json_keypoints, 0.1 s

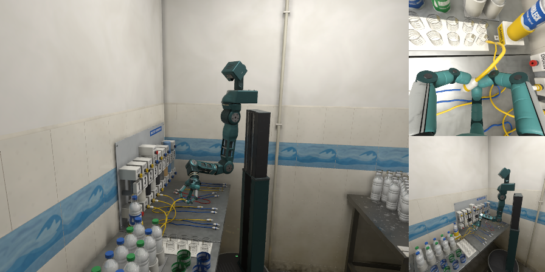R 425 229 167, 48 39 -79, 60 -80 -4, 10, tips 0 -19 137, 9 5 134, -9 5 135. Base. Camera 641 1611 849, -23 -95 -20, -97 23 1
{"arm": {"points": [367.6, 181.5, 261.2, 415.9, 240.6, 167.4, 433.8, 216.7, 166.3], "thumb": [0.0, -19.2, 136.8], "index": [8.6, 5.0, 134.1], "middle": [-9.2, 5.3, 135.4]}, "base": [0.0, 0.0, 0.000]}

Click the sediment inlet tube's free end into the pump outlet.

{"arm": {"points": [361.1, 170.4, 277.8, 421.2, 236.9, 197.4, 435.8, 223.5, 199.7], "thumb": [0.0, 1.0, 123.6], "index": [-9.0, -4.8, 116.9], "middle": [9.6, -5.6, 116.5]}, "base": [-0.1, 0.0, 0.000]}
